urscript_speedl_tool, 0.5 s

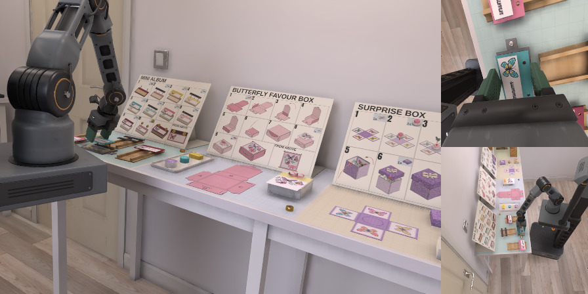R -429 303 1273, -38 89 24, 52 -1 86, 57. Camera 356, 2 23 97, 100 -9 0

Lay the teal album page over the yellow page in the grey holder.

speedl(in_tool([-0.016, 0.000, 0.032, 0.00, 0.00, 0.00]), a=5)
rq_move(127)
